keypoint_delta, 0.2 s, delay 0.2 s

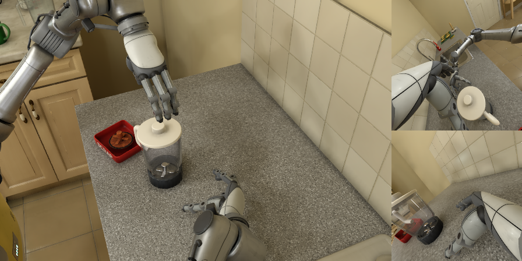R -21 729 598, -68 42 60, 66 0 75, 104, tips 9 -10 133, 26 112 135, 7 112 135, -11 43 71. L -130 512 683, 3 100 0, -47 1 88, 104, tips 7 25 126, 25 -127 125, 6 -127 126, -11 -129 122. Base. Camera 768, -3 67 75, 100 5 0

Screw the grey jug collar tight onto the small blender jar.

done
